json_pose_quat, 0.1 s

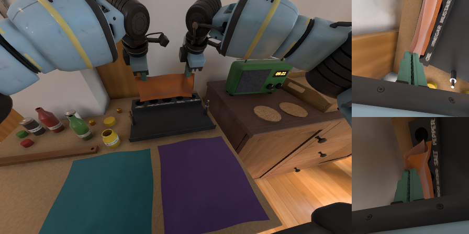R 713 -160 170, 47 1 -88, -88 -1 -47, 2. L 713 18 171, 46 0 -89, -89 0 -46, 2. Base. Head -11 43. Camera 251 -17 367, 72 -15 -68, -20 -98 0
{"right": {"position": [0.713, -0.160, 0.170], "rotation": [0.172, -0.690, 0.682, -0.170], "gripper": 0.002}, "left": {"position": [0.713, 0.018, 0.171], "rotation": [0.169, -0.685, 0.688, -0.168], "gripper": 0.002}, "base": [0.000, 0.000, 0.000], "head": [-0.200, 0.747]}

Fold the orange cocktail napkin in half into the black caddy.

{"right": {"position": [0.714, -0.160, 0.170], "rotation": [0.173, -0.689, 0.682, -0.171], "gripper": 0.000}, "left": {"position": [0.713, 0.018, 0.172], "rotation": [0.174, -0.684, 0.688, -0.169], "gripper": 0.000}}
